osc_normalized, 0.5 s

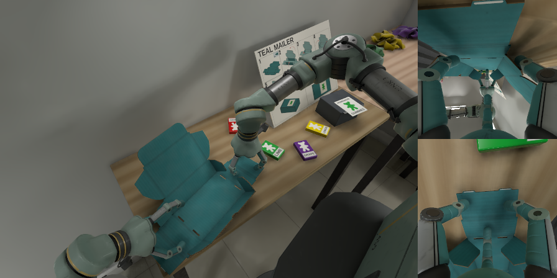R 471 -155 17, 0 0 -100, -86 52 0, 68, tips 0 -45 146, 36 21 145, -35 20 145. L 477 150 50, -1 -80 -59, 87 28 -40, 109, tips 0 62 147, 54 -31 147, -54 -31 147. Base. Camera 200 252 675, 49 -46 -74, -71 -70 -4

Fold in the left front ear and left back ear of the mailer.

[-0.004, 0.000, -0.043, 0.000, 0.000, 0.000, -0.30, 0.000, -0.035, 0.000, 0.073, 0.039, 0.005, -0.072, 0.046, 0.005, 0.000, 0.004, 0.007, -0.028, 0.000, 0.001, -0.53, 0.000, 0.000, 0.000, 0.000, 0.000, 0.000, 0.000, 0.000, 0.000, 0.000, 0.000, 0.000]
